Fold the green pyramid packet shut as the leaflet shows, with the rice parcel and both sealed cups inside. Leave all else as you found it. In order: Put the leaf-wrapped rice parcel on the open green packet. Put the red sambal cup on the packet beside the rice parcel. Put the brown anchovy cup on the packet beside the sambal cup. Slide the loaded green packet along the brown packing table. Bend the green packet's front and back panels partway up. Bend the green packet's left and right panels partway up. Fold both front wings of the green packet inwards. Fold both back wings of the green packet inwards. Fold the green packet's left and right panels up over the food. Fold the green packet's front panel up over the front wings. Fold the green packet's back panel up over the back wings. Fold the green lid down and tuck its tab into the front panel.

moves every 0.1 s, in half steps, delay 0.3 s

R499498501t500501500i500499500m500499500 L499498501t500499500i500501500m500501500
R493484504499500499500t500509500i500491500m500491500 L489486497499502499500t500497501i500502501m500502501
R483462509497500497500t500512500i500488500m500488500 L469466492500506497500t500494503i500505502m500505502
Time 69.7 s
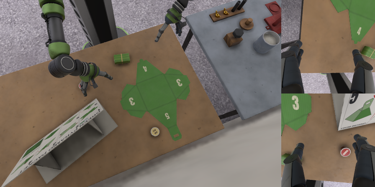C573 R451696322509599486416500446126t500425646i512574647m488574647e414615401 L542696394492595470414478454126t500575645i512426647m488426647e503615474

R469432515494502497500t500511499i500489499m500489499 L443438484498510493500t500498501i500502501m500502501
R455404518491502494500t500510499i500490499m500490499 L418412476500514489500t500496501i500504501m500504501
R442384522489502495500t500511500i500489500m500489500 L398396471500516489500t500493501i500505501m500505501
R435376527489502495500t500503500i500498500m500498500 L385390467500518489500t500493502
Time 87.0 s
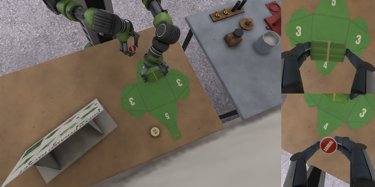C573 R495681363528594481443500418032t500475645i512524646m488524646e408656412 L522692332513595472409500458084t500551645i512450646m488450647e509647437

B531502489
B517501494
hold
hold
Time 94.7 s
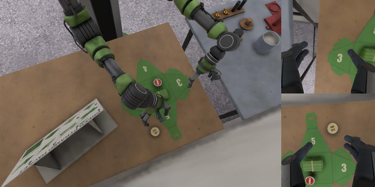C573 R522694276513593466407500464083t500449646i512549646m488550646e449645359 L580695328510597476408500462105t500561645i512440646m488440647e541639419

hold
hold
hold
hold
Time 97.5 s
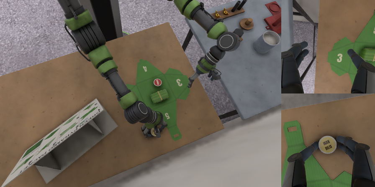C573 R523715267511593464405499469044t500470646i512529646m488535646e454639350 L580695328510597476408500462105t500561645i512440646m488440647e541639419

Rt500501500i500499500m500499500
R499496504t500503499i500497499m500496500
R497474513t500506497i500494498m500493499
R493446529501494498500t500508497i500492498m500492499
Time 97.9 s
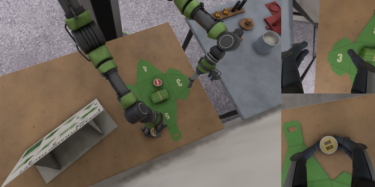C573 R523715267511593464405499469038t500475646i512525647m488534646e454639350 L580695328510597476408500462105t500561645i512440646m488440647e541639419

R487420560498476499500m500495499
R480410599500458500500t500507499i500491498m500497500
R473420631500444500500i500490498m500497500
R470436652500436500500
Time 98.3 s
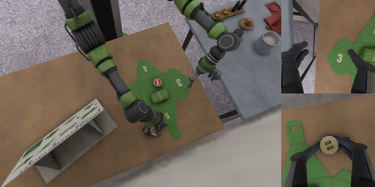C573 R523713268512593465405500468033t500477645i512525647m488529646e452640353 L580695328510597476408500462105t500561645i512440646m488440647e541639419

R470456662500434500500t500507498
R468472666500434500500
R470488668502434501500
R471504666502434501500
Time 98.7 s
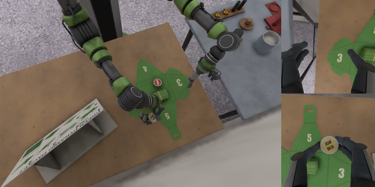C573 R519699289522593469419500442032t500477645i512525647m488527646e442650369 L580695328510597476408500462105t500561645i512440646m488440647e541639419

R477522645503440500500
R484536616503448500500
R490540579503464500500
R495534549t500506499m500499500
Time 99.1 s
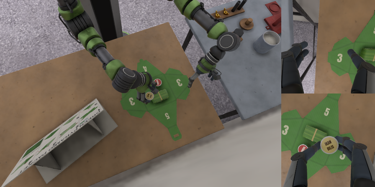C573 R515697315531593478444499417032t500477645i512525647m488527646e434654382 L580695328510597476408500462105t500561645i512440646m488440647e541639419

R497522524t500505499i500492498
R498512511500496500500
hold
hold
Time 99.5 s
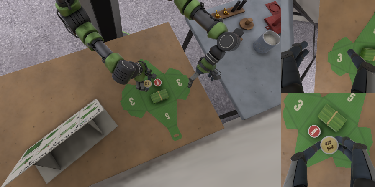C573 R514703328535593485461500408032t500477645i512525647m488527646e431655386 L580695328510597476408500462105t500561645i512440646m488440647e541639419

hold
hold
R506520500
R510540498
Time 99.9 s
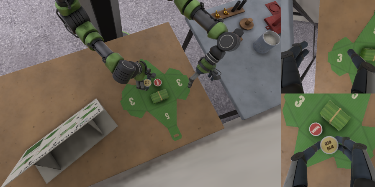C573 R514704329535593486462500407032t500477645i512525647m488527646e431655386 L580695328510597476408500462105t500561645i512440646m488440647e541639419

R511554496
R511552496
R507540498
R506528500
R502516501
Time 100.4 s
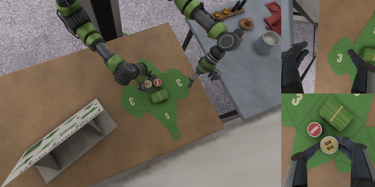C573 R515710328535593486462500407032t500477645i512525647m488527646e433655385 L580695328510597476408500462105t500561645i512440646m488440647e541639419

hold
hold
hold
R499500502500494500500t500504499i500494499m500499500
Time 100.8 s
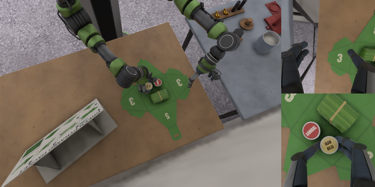C573 R516715328535593486462500407032t500477645i512525647m488527646e433655384 L580695328510597476408500462105t500561645i512440646m488440647e541639419

R499498502500488500500t500501500i500498500m500499500
Rt500499500i500501500m500501500
R500496500t500498500i500502500m500502500
R500494500t500497500i500503500m500504500
R499488502t500496500i500504500m500505500
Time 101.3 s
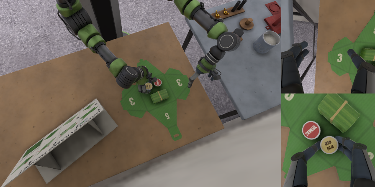C573 R516715328535593487464500407033t500477646i512526647m488527646e433655384 L580695328510597476408500462105t500561645i512440646m488440647e541639419

R496478502500506500500t500486500i500511500m500512501
R492466503500512500500t500487500i500511500
R488444505m500506500
R485422508
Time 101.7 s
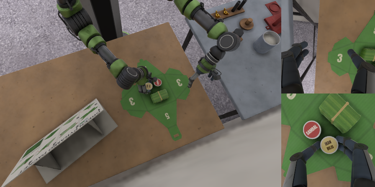C573 R516714328535593488467500406041t500472646i512530647m488531646e434655383 L580695328510597476408500462105t500561645i512440646m488440647e541639419

R484414510
R485420508
R489446506t500499500
hold
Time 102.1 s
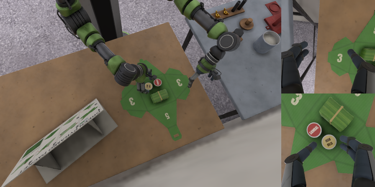C573 R514705328535593486462500407061t500461646i512539647m488539646e432655386 L580695328510597476408500462105t500561645i512440646m488440647e541639419

R496490502
hold
hold
R499498502
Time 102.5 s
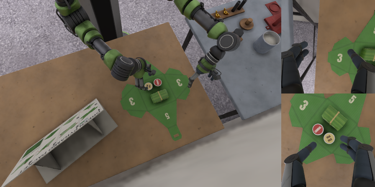C573 R513697329535593486462500407062t500460646i512539647m488539646e431655386 L580695328510597476408500462105t500561645i512440646m488440647e541639419

Lt500501500i500499500m500499500
Lt500504501i500496501m500496501
Lt500509501i500491501m500491501
Lt500510500i500489500m500489500
Lt500509499i500491499m500491499
hold
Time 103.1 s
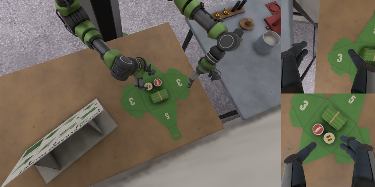C573 R513697329535593486462500407062t500460646i512539647m488539646e431655386 L580695328510597476408500462111t500564646i512437647m488437647e541639419

Li500498500
Lm500499500
hold
Rt500498500i500502500m500502501
Rt500490502i500510501m500510502
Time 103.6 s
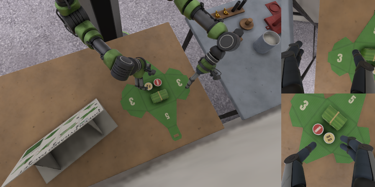C573 R513697329535593486462500407062t500460646i512539647m488539646e431655386 L580695328510597476408500462126t500575645i512426647m488426646e541639419

Rt500479503i500519502m500522503
Rt500473501i500528500m500525501
Rt500477498i500525498m500524498
Rt500485497m500515497
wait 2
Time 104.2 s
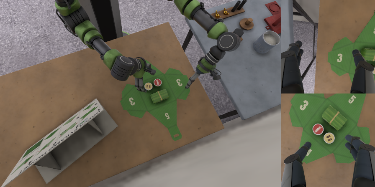C573 R513697329535593486462500407101t500440649i512558649m488559649e431655386 L580695328510597476408500462126t500575645i512426647m488426646e541639419

hold
R491500492503508500500t500508500i500492500m500492500 L493500505502500501500t500490500i500508500m500509500
R482502484503516500500t500512500i500488500m500488500 L488504508503500503500t500487500i500512500m500512500
R468504472506526500500t500511500i500489500m500489500 L481506513506500505500t500488500i500511500m500511500
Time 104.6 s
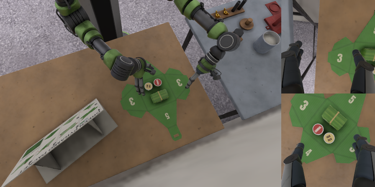C573 R513697329535593486462500407126t500425646i512573647m488573647e431655386 L580695328510597476408500462126t500575645i512426647m488426646e541639419

R461504466507534501500t500510499i500490499m500489499 L477510517506500508500t500488500i500511500m500511500
R453504459507538501500t500510500i500489500m500489500 L473510519506500508500t500488500i500511500m500511500
R453506456507542501500t500511500i500489500m500489500 L472512520508500509500t500488500i500511500m500511500
R452506455508542499500t500511500i500488500m500488499 L472514520508500509500t500488499i500511500m500511500
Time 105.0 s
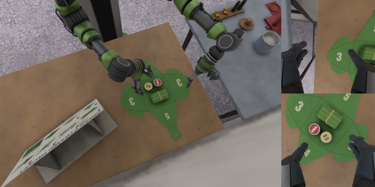C573 R510697326533593485454502411107t500437646i512561647m488561647e430655387 L578696329508597478408499462107t500562645i512438647m488438647e541640419

R452506455510542501500t500511498i500489496m500488496 L473516519508500509500t500488494i500511497m500511497
R452506455510542501500t500511493i500488491m500488490 L473518519508500509500t500489491i500511493m500511492
R453508456509542502500t500509492i500494494m500494494 L476520516509502508500t500494494i500507495m500505496
R455512458507542501500t500505493i500496494m500497495 L478524516509502508500t500497496i500505494m500505494
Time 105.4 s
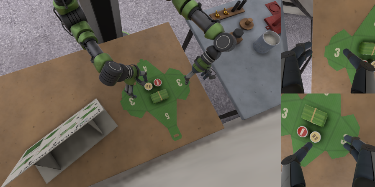C573 R501698318529594482433507426075t500452645i512545646m488544645e428656388 L573699332503598482408496462074t500545644i512454646m488454646e539641421

R458516457507542501500t500502500i500499500m500499500 L481528515511502509500t500496499i500503499m500503499
R463522457507542501500t500506500i500494498m500494498 L484530512509500511500t500500499i500501497m500502497
R467526458509542502500t500501498i500500499m500500499 L488532511508500509500t500497499i500502500m500502500
R475532459509542502500 L491532508508500509500t500502500i500499500m500499500
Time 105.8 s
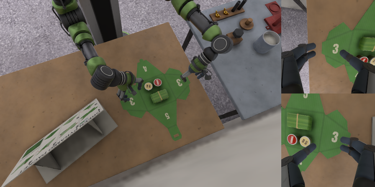C573 R495700312525595481420509441059t500461638i512537638m488537638e427656388 L570702334499599486408493462059t500538637i512462640m488462640e539641421

R479538463508542499500 L492532506508500509500t500502499i500500498m500500498
R484540467507538501500 L493530505506500508500t500502500
R487538473506532500500 L493526505505500507500
R490530478504526501500 L496520505505500504500i500499500
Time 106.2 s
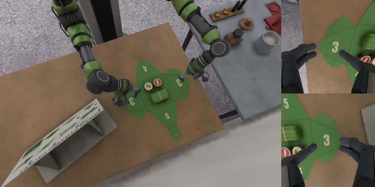C573 R490705304519596481407511464057t500463636i512537638m488536637e427656387 L568708336492599492408490462057t500537636i512463639m488463639e541639418

R493522483503518500500 L496514505
R497512492502512501500 L497508503503500503500
R498506496500506500500
hold
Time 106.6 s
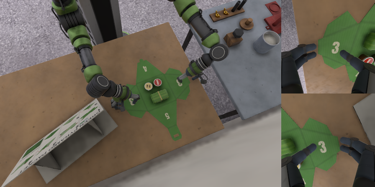C573 R488711300516597482403512479058t500462636i512537637m488537637e427656386 L567712337489599494408488461058t500538636i512463637m488464637e542637417

L500500503
hold
hold
hold
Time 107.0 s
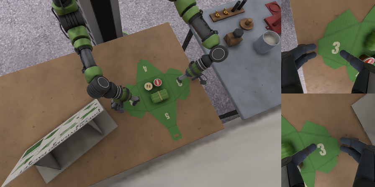C573 R488712299515597482402512482058t500462636i512537637m488537637e427656386 L567713337488599495409488461058t500538636i512463637m488463637e543636415

hold
R499512502 L497510503498502499500
R497524500 L497522503
R497530500 L497530503
R499528502 L497528503
R499522502 L499522502
R500516503 L499516502
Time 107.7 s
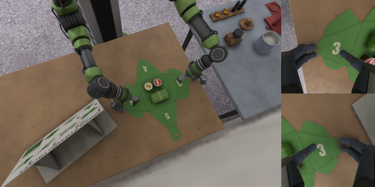C573 R487714299515597481402512482058t500462636i512537637m488537637e427656386 L567715337489599495408488462058t500538636i512463637m488463637e543636415

hold
hold
R500506503 Lm500499501
hold
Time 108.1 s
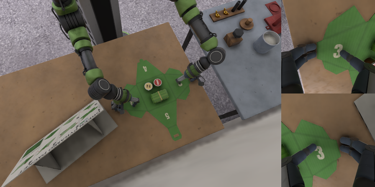C573 R487717299515597481402512482058t500462636i512537637m488536637e427655385 L567718337489599495408488462058t500538636i512463637m488463637e544635414

Rm500501502
hold
R503504503 L496502502
R506500505 L492500501m500498501
R510500506m500501503 L489498498i500499501
R513500509 L484498497m500499501
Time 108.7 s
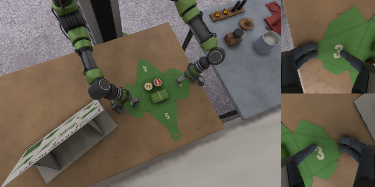C573 R487717299515597481402511482058t500462636i512537637m488536636e428655385 L567718337490599495408489462058t500538636i512464637m488464637e544634413

R512502511 L483498501
R509502514 L486500509499498502500
R505504518501498498500m500497501 L490500521499496502500
R501504523501496498500 L491500532500494500500
